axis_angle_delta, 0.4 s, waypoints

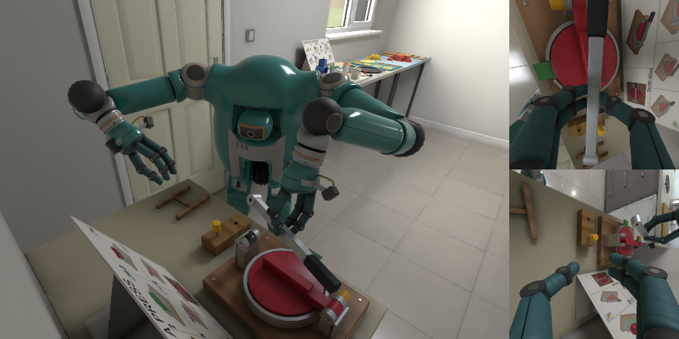R 486 -169 203, 6 68 -73, 34 67 66, 41, tips 0 -30 146, 12 29 147, -12 28 146. L 570 132 170, 24 -19 -95, 67 -68 30, 11, tips 0 14 145, 12 -15 146, -12 -15 147. Base. Camera 1030 137 579, -85 -13 -51, -17 98 4

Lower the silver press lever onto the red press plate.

right position: -1.4 -4.1 -0.7; rotation: -0.14 0.51 -0.85 6.4; gripper: 4.2; thumb: 0.0 0.0 0.0; index: 0.0 0.0 0.0; middle: 0.0 0.0 0.0
left position: 2.8 1.1 -1.1; rotation: 0.63 0.49 0.61 16.0; gripper: 0.0; thumb: 0.0 -3.1 -1.9; index: 0.0 2.4 -1.2; middle: 0.0 2.8 -1.4
